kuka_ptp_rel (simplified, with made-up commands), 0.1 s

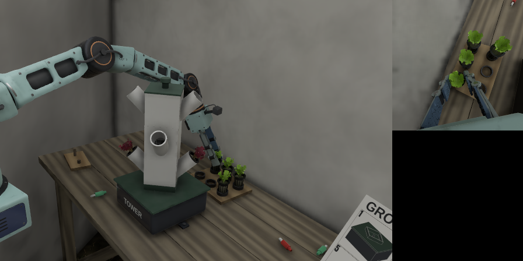R joints -7 73 -27 46 1 52 70, 754 -160 73, 17 -43 -89, -94 -35 -1, 39. Torso joints 333. Base. Camera -216 -713 653, 76 51 -40, 58 -81 7

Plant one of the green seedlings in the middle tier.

PTP_REL {A1 -0.13, A2 -1.21, A3 -0.06, A4 0.53, A5 -0.08, A6 0.58, A7 -0.38}
GRIP(38.4)
